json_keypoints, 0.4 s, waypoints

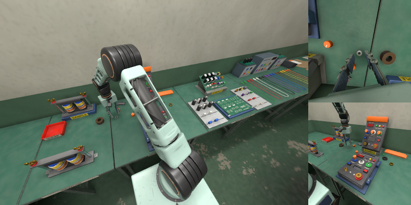R 555 203 62, -2 0 -100, -35 94 1, 39. Base. Camera -5 105 681, 64 -26 -72, -37 -93 0
{"arm": {"points": [557.3, 203.2, 181.9, 565.1, 175.6, 61.7, 544.8, 230.6, 62.1]}, "base": [0.0, 0.0, 0.000]}

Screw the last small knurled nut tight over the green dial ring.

{"arm": {"points": [559.7, 202.7, 144.7, 568.7, 175.3, 24.6, 547.5, 230.0, 24.9]}, "base": [-0.2, 0.1, 0.000]}
